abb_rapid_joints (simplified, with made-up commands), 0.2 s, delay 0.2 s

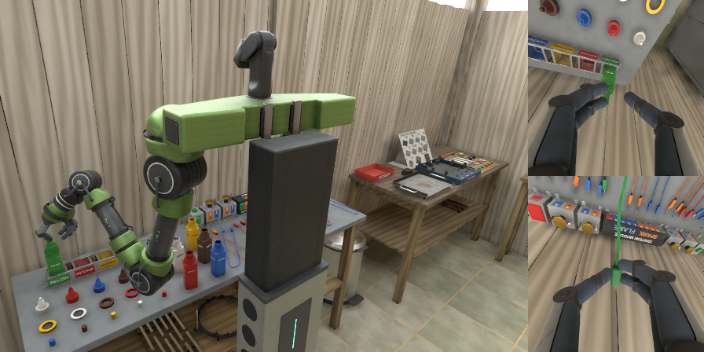R joints 51 49 86 6 -88 -147, 570 -703 381, 44 15 -89, -33 94 0, 7, tips 0 -12 144, 12 11 146, -12 11 146. L joints 24 11 131 -36 -104 -115, 481 459 272, 43 12 -90, -20 98 3, 22, tips 0 20 145, 12 -19 147, -12 -19 147. Torso joints 698. Base. Camera -655 574 902, 70 -61 -38, -64 -76 5
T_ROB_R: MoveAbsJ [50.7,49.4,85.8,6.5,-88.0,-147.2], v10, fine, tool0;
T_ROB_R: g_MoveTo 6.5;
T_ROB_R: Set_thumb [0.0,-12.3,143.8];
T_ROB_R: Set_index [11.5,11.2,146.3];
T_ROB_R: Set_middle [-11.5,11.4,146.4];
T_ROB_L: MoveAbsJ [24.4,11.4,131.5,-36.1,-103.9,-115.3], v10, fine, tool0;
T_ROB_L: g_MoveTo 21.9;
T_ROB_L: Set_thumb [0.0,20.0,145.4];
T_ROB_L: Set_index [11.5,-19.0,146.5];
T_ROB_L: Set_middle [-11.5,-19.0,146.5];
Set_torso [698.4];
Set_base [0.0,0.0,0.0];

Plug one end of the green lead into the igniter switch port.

T_ROB_R: MoveAbsJ [56.1,58.8,85.8,19.4,-91.4,-139.1], v400, fine, tool0;
T_ROB_R: g_MoveTo 0.0;
T_ROB_R: Set_thumb [0.0,4.1,136.5];
T_ROB_R: Set_index [11.5,-3.0,140.2];
T_ROB_R: Set_middle [-11.5,-2.7,140.3];
T_ROB_L: g_MoveTo 22.2;
T_ROB_L: Set_thumb [0.0,20.3,145.5];
T_ROB_L: Set_index [11.5,-19.3,146.6];
T_ROB_L: Set_middle [-11.5,-19.3,146.6];
Set_base [0.0,-0.1,0.0];
